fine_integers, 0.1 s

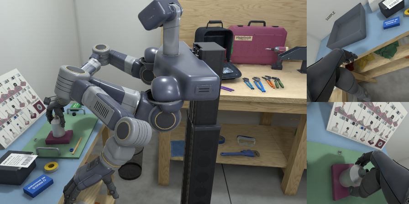R 545 -150 107, -1 0 -100, 80 -60 0, 59, tips 15 9 124, 24 83 125, 6 84 126, -10 42 60, -22 40 55. L 295 407 183, 0 0 -100, -100 0 0, 96, tips 15 12 123, 21 -106 124, 4 -106 125, -13 -107 122, -28 -104 102. Base. Camera 180 924 699, -8 -90 -42, -100 9 1
54521,-14991,10739,28104,14017,-128,5934,1491,942,12443,2398,8345,12539,648,8407,12582,-996,4152,6047,-2177,3974,5531,29524,40709,18251,22208,-22206,-22,9600,1507,1199,12309,2108,-10567,12423,400,-10621,12530,-1253,-10690,12154,-2813,-10438,10221,0,0,0

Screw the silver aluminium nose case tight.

54617,-14964,10799,24213,20040,-83,5839,1501,1005,12444,2394,8296,12541,648,8343,12582,-996,4150,6250,-2108,3870,5733,29567,40688,18261,22213,-22217,-26,9600,1507,1199,12309,2108,-10567,12423,400,-10621,12530,-1252,-10690,12154,-2813,-10438,10221,-3,-1,0
